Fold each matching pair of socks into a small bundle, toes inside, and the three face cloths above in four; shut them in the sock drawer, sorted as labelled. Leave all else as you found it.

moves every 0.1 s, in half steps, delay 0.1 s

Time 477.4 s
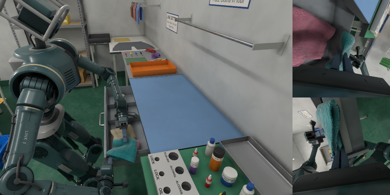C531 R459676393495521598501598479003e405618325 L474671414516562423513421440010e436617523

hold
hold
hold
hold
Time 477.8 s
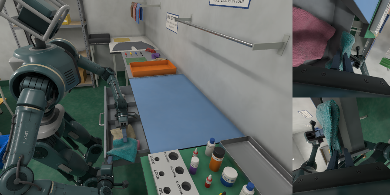C531 R459676393495521598501598479019e405618325 L474671415516562423513421440010e436617523

hold
R500500492
R500498484500498500500
R502498474 L500500502
R503498468500496500500 L499500504
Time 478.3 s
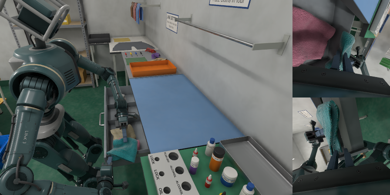C531 R459676391494521598501598479019e405617325 L474671415516562423513421440010e436617523

R506496464500496500500 L499500504
R508494465500496500500 L499498504
R511494468498496500500 L499498506
R513494468498496500500 L498500508
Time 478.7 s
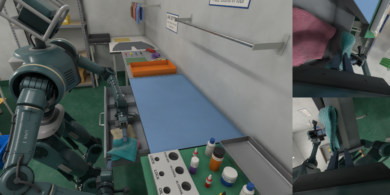C531 R460675384492521597502598479019e406616324 L474671415516562423513421440010e436617524

R517492469496494499500 L497500512
R519492471 L497500512
R515492477498496500500 L497500512
R512494484 L498500508
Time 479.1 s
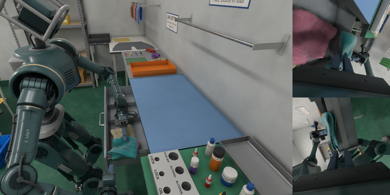C531 R464673378488523597503597477019e410615324 L473671418517562423513421440010e435617526

R506496491
hold
hold
R500500500
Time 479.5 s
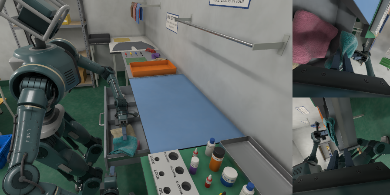C531 R465673375488524596503597477019e411615324 L473671419516562423513421440010e435617527

hold
hold
hold
hold
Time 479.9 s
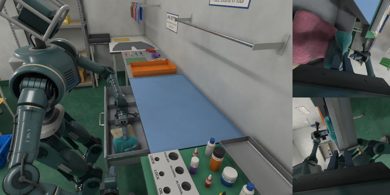C531 R465673375488524596503597477019e411615324 L473671419516562423513421440010e435617527

hold
hold
hold
R500490498496498499500 L499492504502500492500
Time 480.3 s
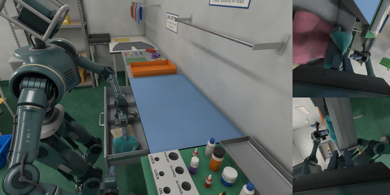C531 R465673375488524596503597477019e411615324 L473671419516562423513421440010e435617527

R501478494492498500500 L499482506505500485500e500492510
R504462491486498499500 L500472510511498478500
R505454489484498496500 L502466511514498472500
R505450487484498496500 L503462513515498471500
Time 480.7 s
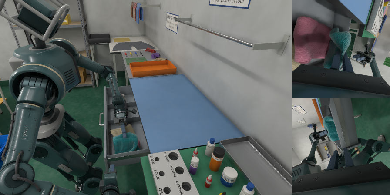C531 R466667374486531594504595470019e411609321 L473667420524564427505424435010e434616529

R503452486484498498500e500436473 L505462513513498468500
R503450488484498498500e493442478 L503462513513498468500
R502452490484498498500e489452483 L502462511515498471500
R504458491486498497500e488466489 L502468511514498474500
